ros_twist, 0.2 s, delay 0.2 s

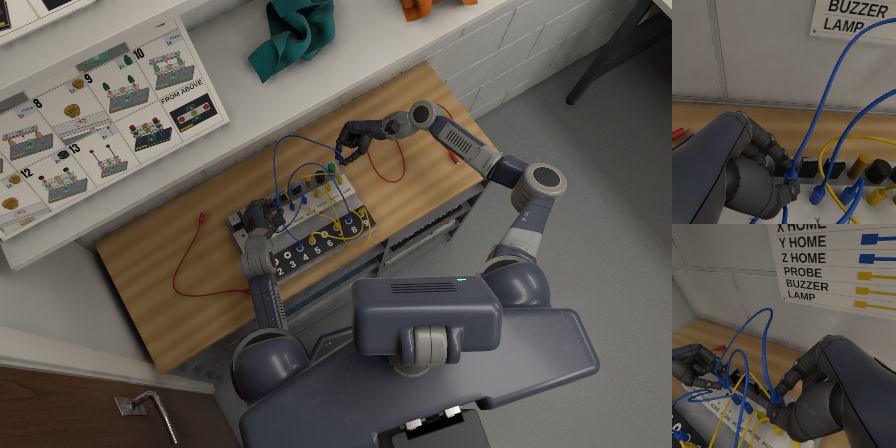R 558 -68 200, -36 62 -69, 86 51 1, 2, tips 16 34 124, 16 58 126, 6 45 63, -11 43 56, -22 42 51. L 520 126 88, 34 -59 -73, -87 -49 0, 2, tips 15 -35 124, 18 -58 126, 6 -45 63, -10 -43 56, -22 -42 51. Base. Camera -8 133 1444, 31 -10 -95, -30 -96 1

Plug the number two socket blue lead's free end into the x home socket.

right_twist: {linear: {x: 0.000, y: 0.000, z: 0.000}, angular: {x: 0.00, y: 0.00, z: 0.00}}
right_gripper: {position: 0.000}
right_thumb: {thumb_x: 0.000, thumb_y: 0.000, thumb_z: 0.000}
right_index: {index_x: 0.000, index_y: 0.000, index_z: 0.000}
right_middle: {middle_x: 0.000, middle_y: 0.000, middle_z: 0.000}
right_ring: {ring_x: 0.000, ring_y: 0.000, ring_z: 0.000}
right_little: {little_x: 0.000, little_y: 0.000, little_z: 0.000}
left_twist: {linear: {x: -0.002, y: 0.001, z: -0.001}, angular: {x: 0.00, y: 0.00, z: 0.00}}
left_gripper: {position: 0.000}
left_thumb: {thumb_x: 0.000, thumb_y: 0.000, thumb_z: 0.000}
left_index: {index_x: 0.000, index_y: 0.000, index_z: 0.000}
left_middle: {middle_x: 0.000, middle_y: 0.000, middle_z: 0.000}
left_ring: {ring_x: 0.000, ring_y: 0.000, ring_z: 0.000}
left_little: {little_x: 0.000, little_y: 0.000, little_z: 0.000}
cmd_vel: {linear: {x: 0.000, y: 0.000}, angular: {z: 0.00}}
